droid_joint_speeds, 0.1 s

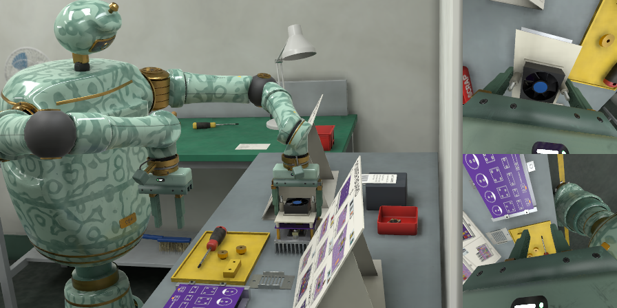R joints 110 27 -106 123 -112 91 -43, 360 -80 175, -1 -1 -100, -95 -32 1, 42. L joints 86 52 -93 100 111 -96 8, 479 280 86, -2 0 -100, -94 -35 1, 97. Torso joints 334. Base. Camera 1336 -1172 754, -56 78 -29, 82 56 -8

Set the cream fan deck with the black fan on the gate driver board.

[0.00, 0.01, 0.00, 0.02, 0.00, 0.00, 0.01, 0.62, 0.01, 0.01, 0.00, 0.02, 0.00, 0.00, 0.02, 0.00, 0.000, 0.000, 0.000, 0.00]
